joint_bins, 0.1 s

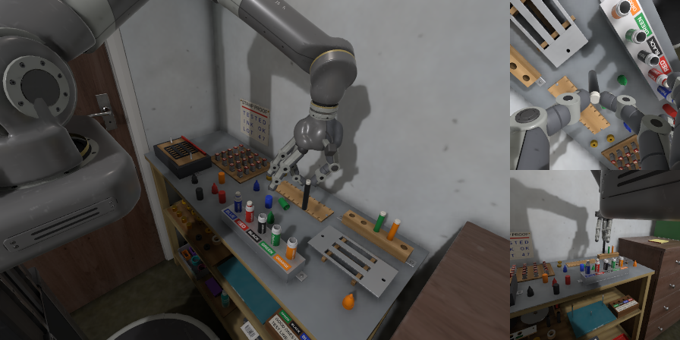R joints -32 61 -65 110 -93 -72 -3, 547 -134 204, -2 2 -100, -74 67 3, 8, tips 0 -17 175, 30 96 176, 0 14 177, -30 99 175. Torso joints 913. Base. Camera 80 -430 584, 57 61 -55, 74 -67 2

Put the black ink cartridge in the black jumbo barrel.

118 123 124 143 129 132 122 0 128 128 128 128 128 128 128 128 128 128 128 128 128 128 128 128
